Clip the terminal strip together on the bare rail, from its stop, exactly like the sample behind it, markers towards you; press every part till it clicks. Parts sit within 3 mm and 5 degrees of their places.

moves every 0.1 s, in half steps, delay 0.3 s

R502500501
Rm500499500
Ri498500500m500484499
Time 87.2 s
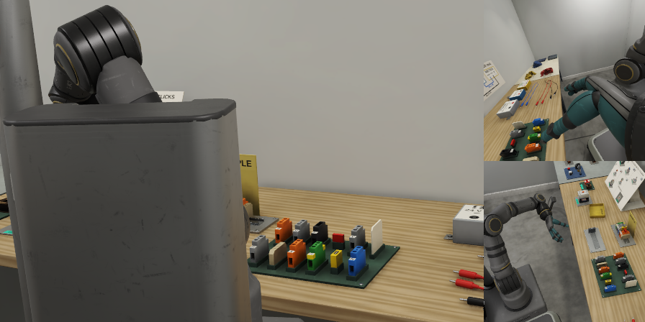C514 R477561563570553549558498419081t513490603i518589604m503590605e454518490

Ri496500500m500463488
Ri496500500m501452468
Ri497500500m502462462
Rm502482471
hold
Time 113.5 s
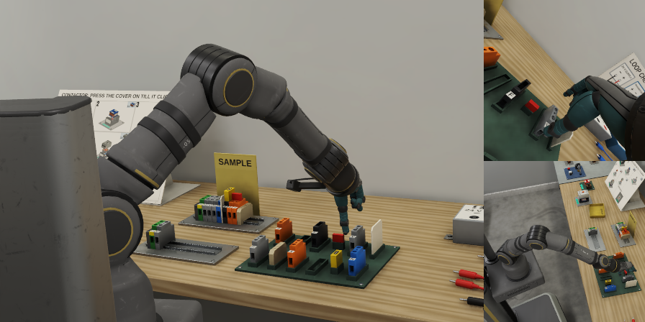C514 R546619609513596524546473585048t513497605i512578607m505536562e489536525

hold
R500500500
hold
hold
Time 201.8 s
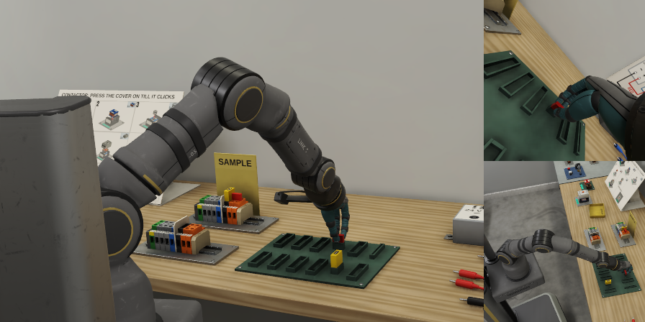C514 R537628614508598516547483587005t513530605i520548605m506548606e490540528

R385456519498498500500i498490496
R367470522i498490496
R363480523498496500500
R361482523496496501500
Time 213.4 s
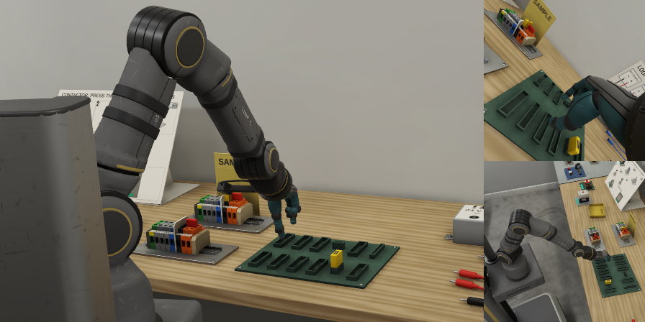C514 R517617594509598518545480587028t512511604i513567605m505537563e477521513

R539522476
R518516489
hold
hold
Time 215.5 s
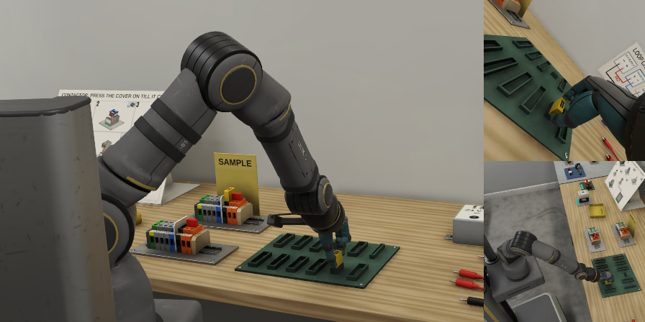C514 R533628584510598519546479586017t513519604i513560606m505537563e490530508

R443440535498500500500t502524492i504477492m500500497
R414448553m500500497
R398458563
R389468568498500500500t505523492i498477491m500500497
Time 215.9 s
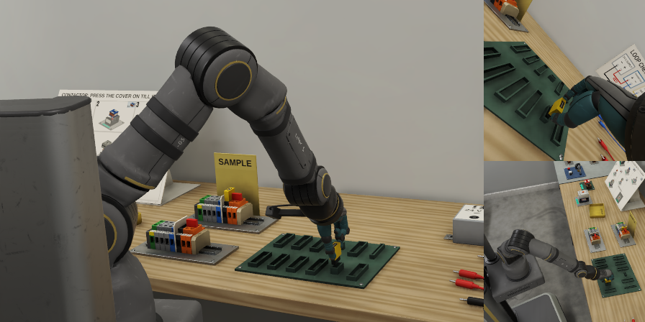C514 R531621586510598519546479586014t513520604i514557605m505537560e484525507

R387470568
R385472569496500501500
R387472568t506524492i502477492m500500498
R391474565
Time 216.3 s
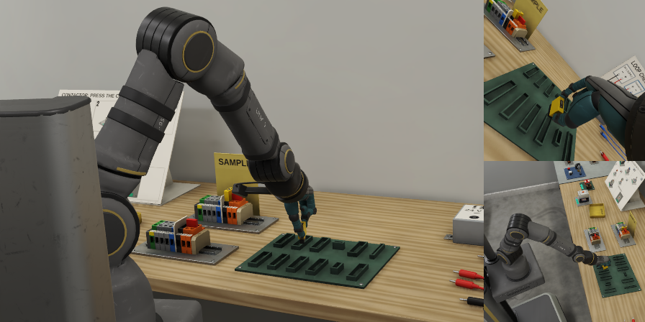C514 R514615595510598517546480586013t510521604i516557605m505537557e469518517

R396474562499500502500
R400476561t501524492i504478492m500501498
R402476560499500502500
R398476561498500500500
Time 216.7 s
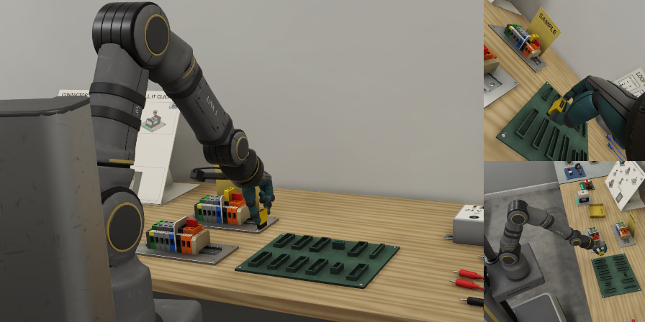C514 R496611606509598516547482586014t516520604i512557605m505537554e454516524

R395472564
R391476567
R393490565
R409510554
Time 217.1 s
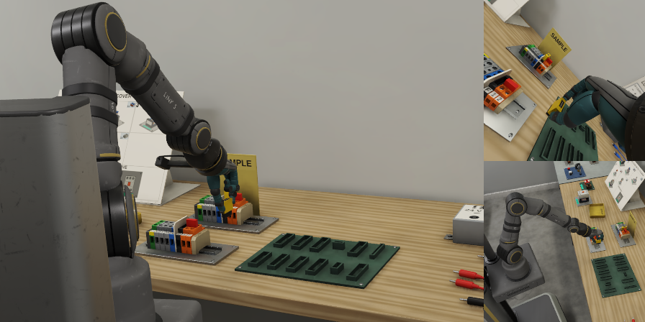C514 R480607616508599514547484587015t515520604i513557605m505538553e436519529

R442532533500500500500t499524492i503477491
R475540515
R495534503
R500520502
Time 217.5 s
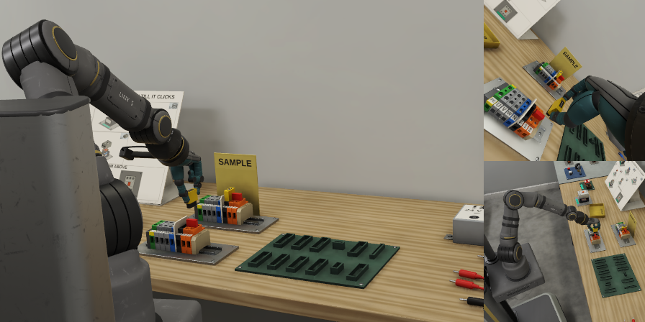C514 R463606626508599514547483587015t515520604i513557605m505538553e420526533

hold
hold
hold
hold
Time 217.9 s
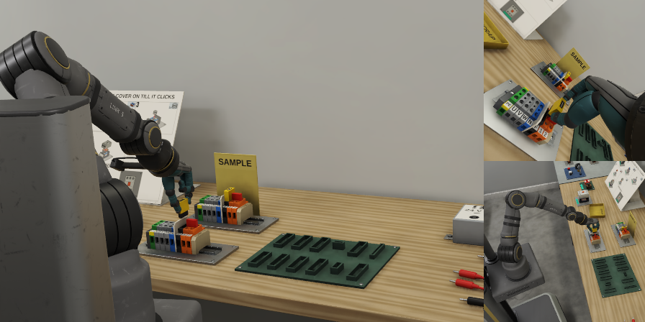C514 R461611627508599514547484586014t513520604i512557605m505538553e420527535

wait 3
R503506497499494504500
R505512497498488509500
R505514497498488509500
R504514499
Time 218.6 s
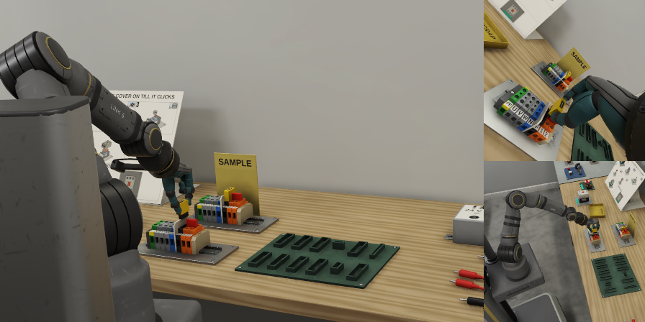C514 R461611627508599514547484587014t513520604i512557605m505538553e420527535

R500514500
R500518500
R502518500
R502516500
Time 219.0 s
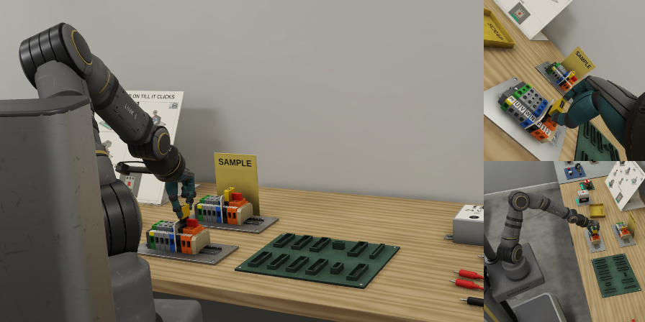C514 R461614626503599514543486589014t513520604i512557605m505538553e429525536

R502512500
hold
hold
hold
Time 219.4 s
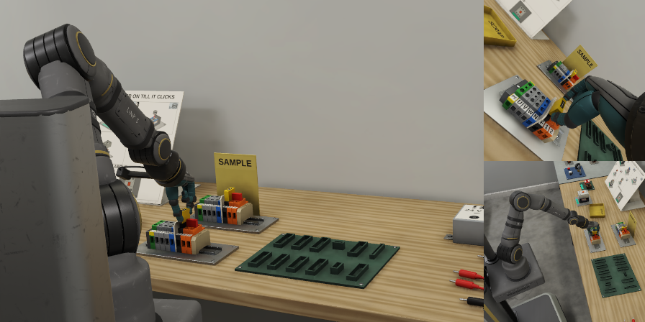C514 R461616626503599514543486589014t513520604i512557605m505538553e430525537

R502514500t502527491i505473489
R502518500t502527490i505472488
R502524500
R500528498
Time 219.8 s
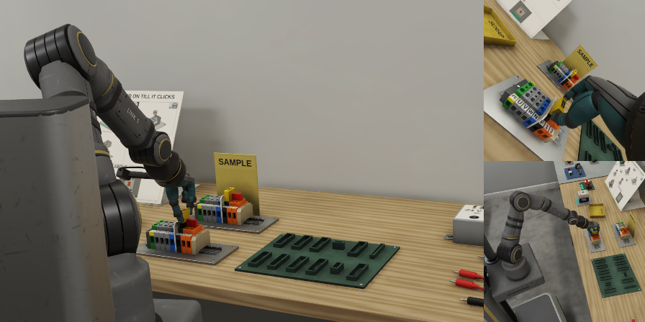C514 R461616627503599514543486589014t512521604i512557605m505538553e430525538

R500532498t503527490
R498528499
R498528499
hold
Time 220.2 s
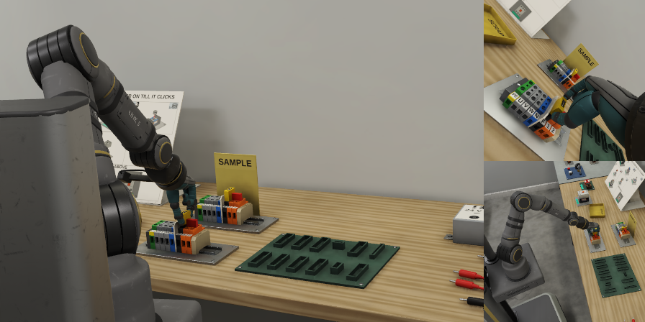C514 R461618626503599514543486589013t513522604i513558605m505538553e431526538

hold
hold
hold
R500510500
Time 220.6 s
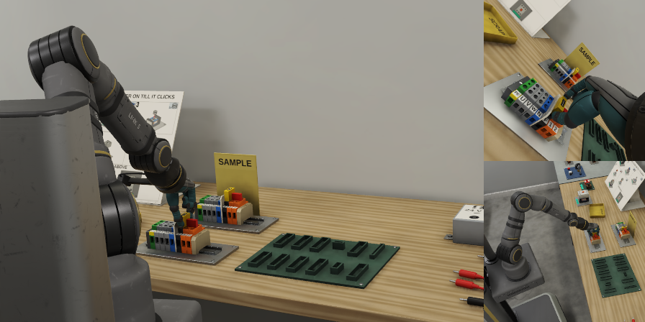C514 R461619626503599515543485589013t513522604i514558605m505538553e431526539

R502504500t502520493i503477492
R502502500t501507498i501492498
R500500500t500499500i499500500
R500500500t499499500i499501500
R500498500
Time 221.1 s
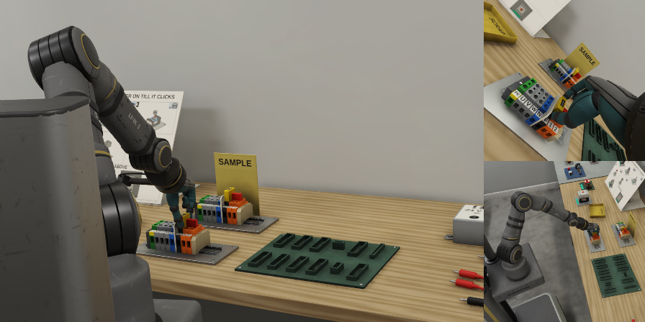C514 R461619626503599514543486589014t514521604i515558605m505538553e431526539

R502492500t500499500i500501500
R502484500t500496500i500504500
R501472498t500488500i500511500m500499504
R502464493504500499500t500484500i500516499m500500505
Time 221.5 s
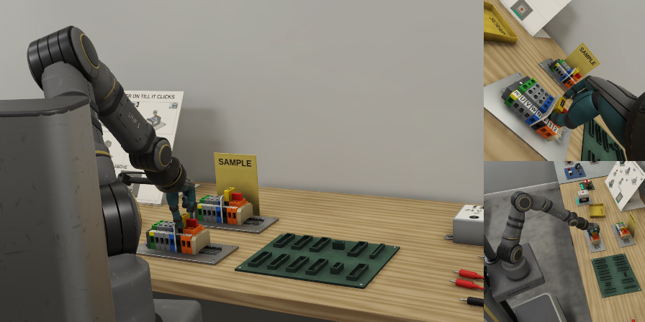C514 R461619626503599514543486589017t513519604i514560606m505538553e431526539

R505454488507502496500t499482501i499518500m500500505
R508448482511504493500t499482500i499517499m500500505
R510444473512504491500t500484499i500514498m500500504
R513446464514504490500m500499504
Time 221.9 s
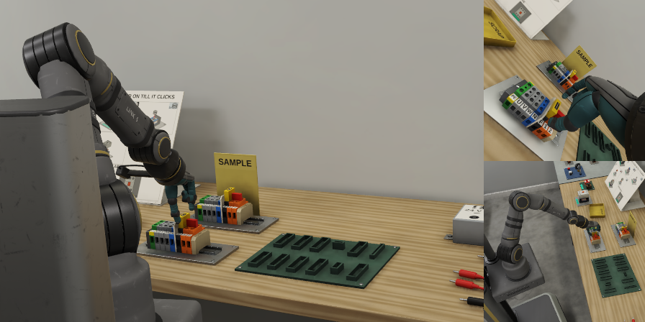C514 R461613625504599515543485589039t513505604i513576605m505537557e429524535

R520450456515504488500
R521456451515506488500i500501500
R522460449514506490500
R520466449512504491500
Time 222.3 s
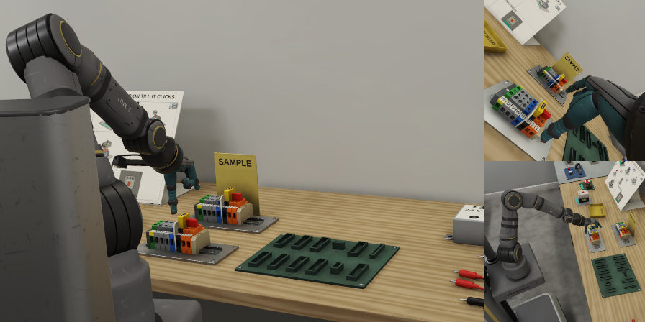C514 R463604620510597523544475586060t513490603i513589604m505536562e426520526

R520470456
R517476463503502497500
R513482472
R511488479
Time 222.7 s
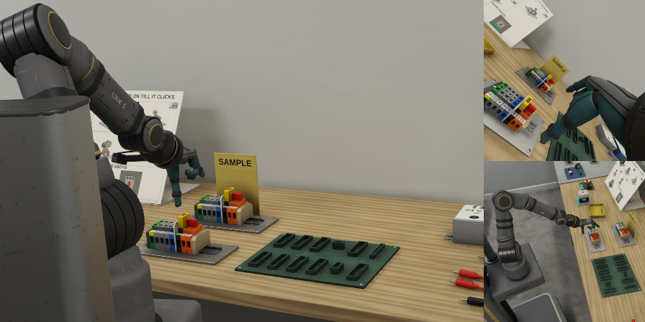C514 R467598612516594530544466583061t513489603i513589604m505536562e426516517

R507496488
hold
R502502500
hold
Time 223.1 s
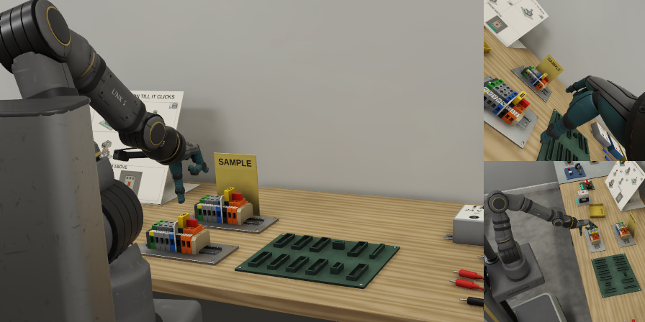C514 R469595608516594530545466583061t513489603i513589604m505536562e427514512

hold
hold
hold
hold
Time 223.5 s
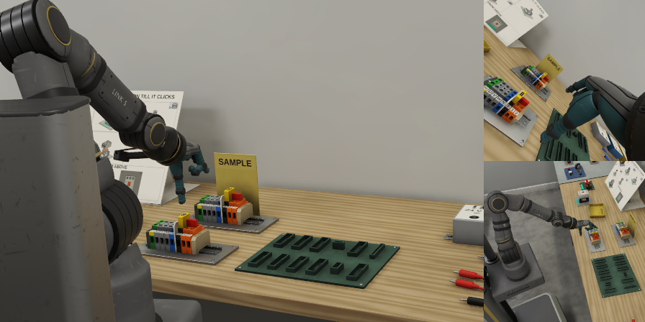C514 R469595608516594530545466583061t513489603i513589604m505536562e427515512

hold
hold
hold
hold
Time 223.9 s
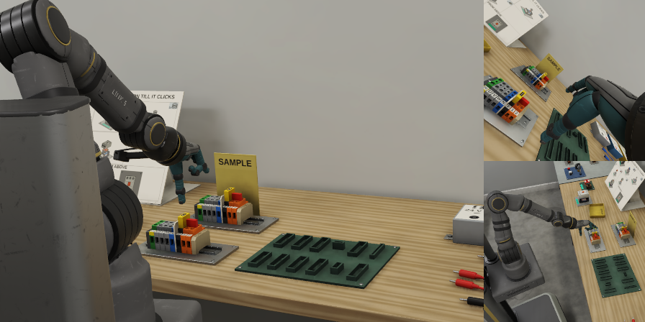C514 R469595608516594530545466583061t513489603i513589604m505536562e427515512

done
